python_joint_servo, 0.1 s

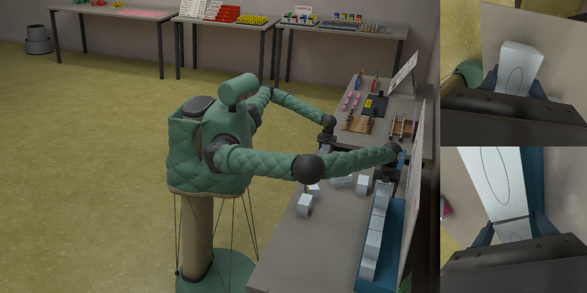R joints 112 33 -110 95 -72 81 -29, 821 -112 223, 0 0 -100, 100 -7 0, 79. L joints 115 97 -124 127 -98 85 113, 496 560 35, 0 0 -100, 99 -14 0, 55. Torso joints 603. Base. Camera 679 -1992 1334, -29 84 -46, 94 33 1
right.servo_j([1.963, 0.582, -1.927, 1.654, -1.254, 1.410, -0.509])
right.gripper.move(0.079)
left.servo_j([2.006, 1.699, -2.158, 2.222, -1.717, 1.475, 1.974])
left.gripper.move(0.055)
torso.move(0.603)
base.move(0.000, 0.000, 0.000)

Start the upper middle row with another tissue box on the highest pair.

right.servo_j([1.974, 0.582, -1.917, 1.651, -1.244, 1.426, -0.511])
left.servo_j([2.010, 1.705, -2.141, 2.227, -1.705, 1.494, 1.971])
left.gripper.move(0.053)
